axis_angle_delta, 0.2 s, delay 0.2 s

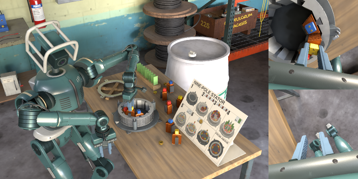R 442 -140 133, 0 0 -100, -52 -86 -1, 30. L 333 246 120, 1 0 -100, 17 -98 0, 22. Base. Camera 1164 -901 1130, -49 70 -53, 84 55 -5

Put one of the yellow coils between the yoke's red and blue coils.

right position: 0.0 0.0 0.0
left position: 0.0 0.0 -0.9; gripper: 0.0
